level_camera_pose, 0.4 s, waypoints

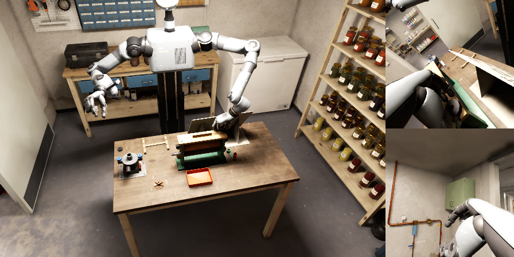R -426 732 915, 31 57 -76, -50 -59 -64, 19, tips 16 22 123, 26 70 125, 6 44 75, -13 40 67. L 186 1038 1172, 1 100 1, 100 -1 8, 40, tips 17 -19 123, 26 -75 125, 6 -75 125, -13 -40 67. Base. Camera 1288, 1 66 75, 100 -1 0
R394683479531557424450441436019t500500500i500500500m500500500r500500500 L546760543501600501600499508040t500500500i500500500m500500500r500500500 B500500500

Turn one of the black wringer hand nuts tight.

R393683479531557424450441436019r500500499 L546759543501600500581500558040t500499500
